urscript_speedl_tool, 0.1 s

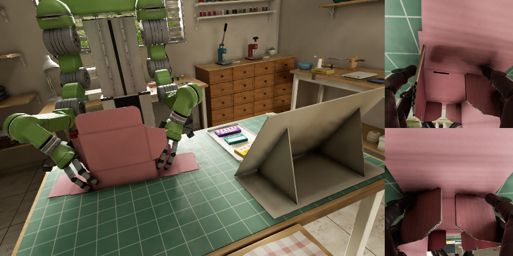R -381 425 627, 56 81 15, -25 -1 97, 105, tips 18 -60 146, 18 61 147, -18 73 143, -18 -70 144. L -165 422 695, -53 82 -19, 35 1 -94, 94, tips 19 56 148, 18 -54 148, -18 -56 152, -18 78 144. Base. Camera 453, -4 41 91, 100 9 0

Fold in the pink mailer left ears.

speedl(in_tool([0.000, 0.000, 0.000, 0.00, 0.00, 0.00]), a=5) # right
rq_move(45) # right
set_thumb([0.000, 0.000, 0.000]) # right
set_index([0.000, 0.000, 0.000]) # right
set_middle([0.000, 0.000, 0.000]) # right
set_ring([0.000, 0.000, 0.000]) # right
speedl(in_tool([0.011, 0.005, -0.007, 0.00, 0.00, 0.00]), a=5) # left
rq_move(86) # left
set_thumb([0.000, -0.023, -0.001]) # left
set_index([0.000, 0.018, -0.004]) # left
set_middle([0.000, 0.000, 0.000]) # left
set_ring([0.000, 0.000, 0.000]) # left
set_base([0.000, 0.000, 0.00])
